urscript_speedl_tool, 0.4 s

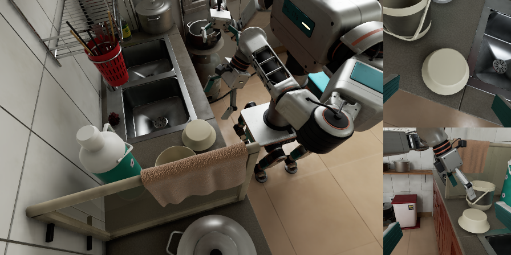R 78 591 854, 4 15 -99, -96 -26 -8, 144. L 23 657 556, -47 86 -19, -40 -2 92, 144. Camera 841, -8 82 57, 100 10 0

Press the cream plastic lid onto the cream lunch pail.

speedl(in_tool([0.000, 0.000, 0.000, 0.00, 0.00, 0.00]), a=5) # right
rq_move(0) # right
speedl(in_tool([0.005, 0.011, 0.195, 0.14, -0.05, -0.18]), a=5) # left
rq_move(0) # left
